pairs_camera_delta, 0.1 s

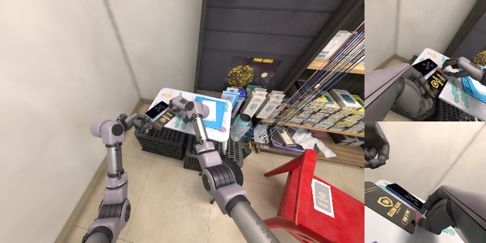R -61 -82 772, -40 22 89, -64 -77 -10, 8, tips 15 35 124, 21 59 125, 5 59 125, -11 40 66, -27 38 60. L -175 16 657, 80 32 51, 24 62 -75, 19, tips 15 -31 123, 22 -66 125, 5 -64 125, -11 -40 66, -27 -37 59. Base. Head -3 53. Camera 1149, 0 -60 -80

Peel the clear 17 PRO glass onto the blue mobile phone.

R: position x=+0 y=+0 z=+0 grip=+1 thumb thumb_x=+1 thumb_y=+0 thumb_z=+0 index index_x=+0 index_y=+0 index_z=-1 middle middle_x=+0 middle_y=+0 middle_z=+0 ring ring_x=+0 ring_y=-1 ring_z=+0 little little_x=+0 little_y=+0 little_z=+0 | L: position x=-3 y=+4 z=+0 rotation rx=-7.0 ry=+1.2 rz=-10.9 grip=-3 thumb thumb_x=+0 thumb_y=+2 thumb_z=+1 index index_x=+0 index_y=+1 index_z=+0 middle middle_x=+0 middle_y=+0 middle_z=+1 ring ring_x=+0 ring_y=+0 ring_z=+1 little little_x=+0 little_y=-1 little_z=+0 | base forward=+0 left=+0 turn_left=+0.0
